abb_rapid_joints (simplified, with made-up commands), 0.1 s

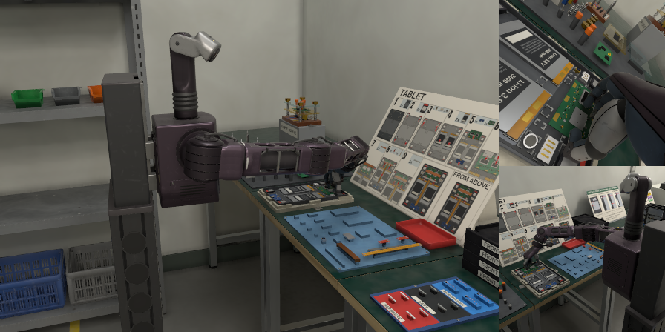R joints 82 -8 -91 36 121 -64 -59, 540 174 12, -9 3 -100, -7 100 4, 20, tips 13 16 91, 14 62 92, 5 37 61, -8 35 53, -18 33 48. Torso joints 533. Base. Camera -90 -1266 565, 23 93 -28, 97 -24 -2
MoveAbsJ [82.0,-8.4,-91.1,35.7,121.1,-63.7,-58.6], v10, fine, tool0;
g_MoveTo 20.5;
Set_thumb [13.5,16.5,90.9];
Set_index [13.6,62.4,91.6];
Set_middle [5.5,36.6,61.2];
Set_ring [-8.0,34.6,53.5];
Set_little [-17.7,33.0,47.9];
Set_torso [533.4];
Set_base [0.0,0.0,0.0];

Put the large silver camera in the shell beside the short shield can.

MoveAbsJ [83.0,-6.9,-90.9,38.5,120.9,-63.7,-56.9], v150, fine, tool0;
g_MoveTo 20.4;
Set_thumb [13.4,16.3,90.9];
Set_index [13.5,62.7,91.6];
Set_middle [5.5,36.7,61.6];
Set_ring [-8.1,34.7,53.9];
Set_little [-17.7,33.0,48.9];
